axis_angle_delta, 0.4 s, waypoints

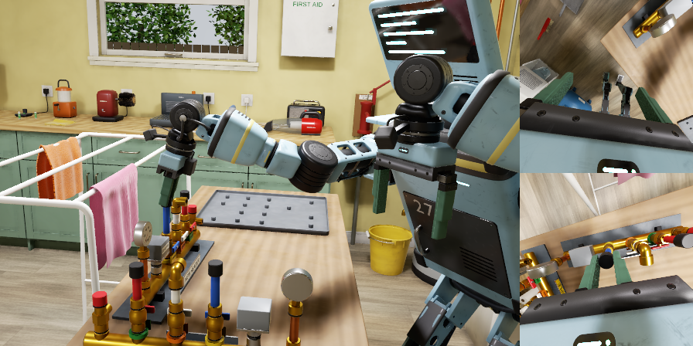R 689 -339 218, 20 -16 -97, -62 -78 0, 24. L 487 209 323, 0 0 -100, 0 -100 0, 110. Base. Camera 1021 676 556, -48 -84 -25, -87 49 4

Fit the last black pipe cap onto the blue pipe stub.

right position: 0.0 0.0 -1.8; gripper: 1.3
left position: 0.0 0.0 0.1; rotation: -0.25 -0.94 0.23 0.2
base: 0.0 0.0 0.0
